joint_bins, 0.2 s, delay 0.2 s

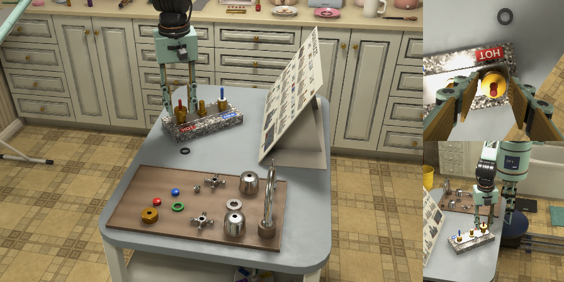R joints 5 61 73 0 45 151, 986 -78 93, 0 0 -100, -41 91 0, 50. Torso joints 290. Base. Camera -140 -466 765, 80 21 -56, 23 -97 -3

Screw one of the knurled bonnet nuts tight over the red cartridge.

128 128 128 128 128 66 72 128 128 128 128
